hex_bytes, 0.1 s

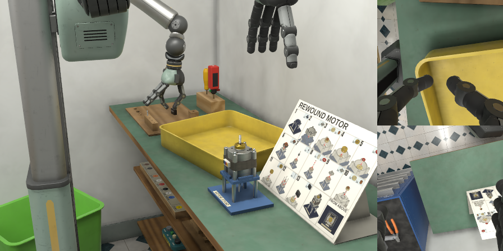R 156 179 932, 0 100 0, -21 0 98, 126, tips 0 -75 145, 23 74 147, 0 74 147, -23 74 147. L -86 570 1918, -12 99 -5, 94 12 32, 15, tips 0 17 145, 23 -100 132, 0 -16 147, -23 -102 129. Base. Camera 1528, -1 32 95, 100 3 0

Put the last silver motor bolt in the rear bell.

80080080080080080000080080080080080080080080080080080080095D7D684A800800800E0B800800800800800800800800800800800800800800800
